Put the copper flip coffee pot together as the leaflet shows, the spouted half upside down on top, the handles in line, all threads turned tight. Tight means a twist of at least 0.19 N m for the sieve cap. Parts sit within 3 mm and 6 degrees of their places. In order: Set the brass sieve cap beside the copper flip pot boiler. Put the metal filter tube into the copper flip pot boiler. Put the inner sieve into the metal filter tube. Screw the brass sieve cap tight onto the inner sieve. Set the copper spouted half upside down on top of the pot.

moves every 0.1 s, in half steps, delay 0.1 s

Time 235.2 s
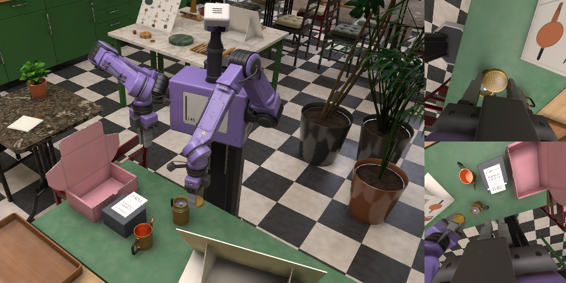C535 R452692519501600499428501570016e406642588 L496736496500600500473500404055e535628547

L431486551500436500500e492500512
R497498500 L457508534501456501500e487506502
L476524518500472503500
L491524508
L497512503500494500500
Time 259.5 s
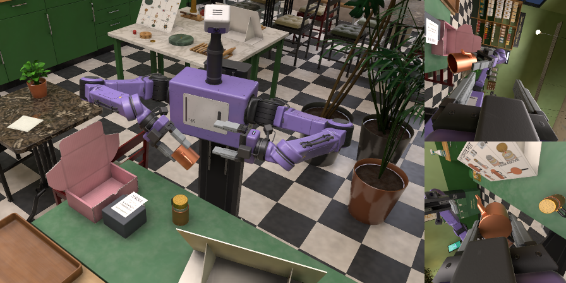C535 R486693501568568473431572509063e395671580 L511662487407500538500400500086e620679525

R492602515520484580500
R494602516520484580500
R495602514521484575500
R495600514521484570500
R494590513519486557500
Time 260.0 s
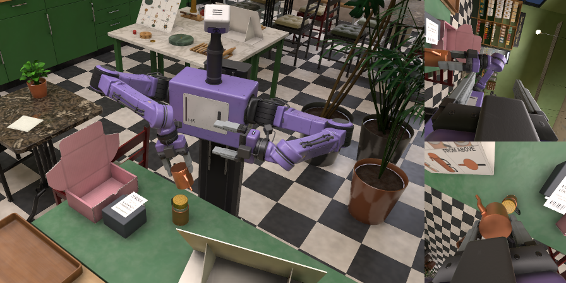C535 R484716504520598492402520506063e414657568 L511662487408500538500400500086e620679524

R496572510515488540500
R497548506510494525500
R497524503 L499498501
hold
hold
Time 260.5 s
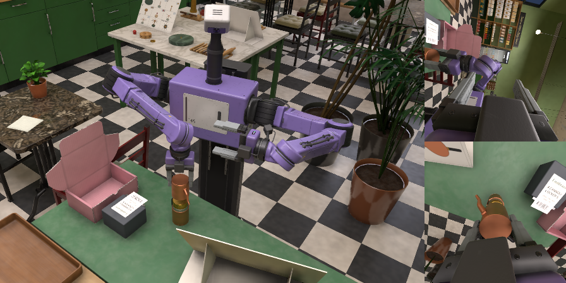C535 R483727505500600500400500502063e424656563 L511662487407500538500400500086e620679524

R501500501
hold
hold
hold
hold
R499510501
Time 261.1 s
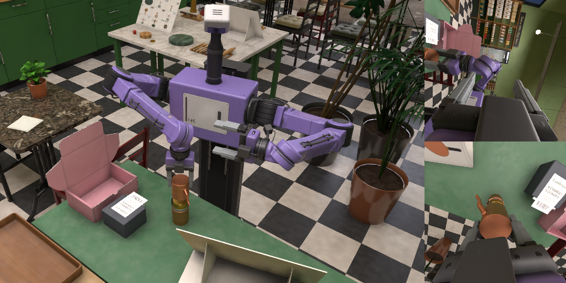C535 R484727505500600500400500502063e424656563 L511662487407500538500400500086e620679524

R500522503
R500530503
R501530501500498500500
R500528500
R500528500
